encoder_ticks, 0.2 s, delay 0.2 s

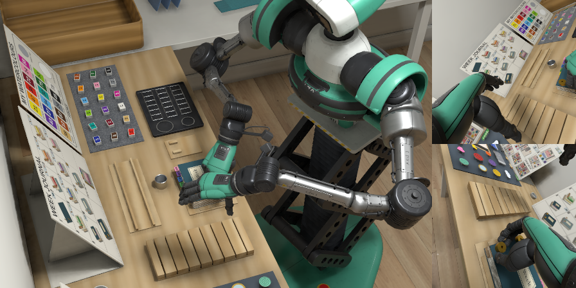R joints 35 39 -57 130 20 -81 44, 391 -39 53, 0 -2 -100, 91 41 0, 19, tips 15 29 124, 24 64 125, 6 63 125, -10 41 57, -22 41 51. L joints 70 52 -58 105 84 -54 -9, 539 90 206, 12 -19 -98, -56 80 -22, 96, tips 15 12 123, 21 -106 124, 4 -106 125, -13 -107 122, -28 -104 102. Torso joints 244. Base. Camera 1242 1022 1553, -44 -56 -70, -79 61 1
2451,2495,1398,3532,2277,1130,2549,19,15,29,124,24,64,125,6,63,125,-10,41,57,-22,41,51,2843,2637,1386,3248,3002,1431,1949,96,15,12,123,21,-106,124,4,-106,125,-13,-107,122,-28,-104,102,244,0,0,2048

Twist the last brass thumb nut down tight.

2583,2577,1378,3400,2816,1343,1840,21,14,29,124,24,65,125,6,63,125,-10,41,57,-21,40,52,2843,2637,1386,3248,3002,1431,1949,96,15,12,123,21,-106,124,4,-106,125,-13,-107,122,-28,-104,102,244,0,0,2048
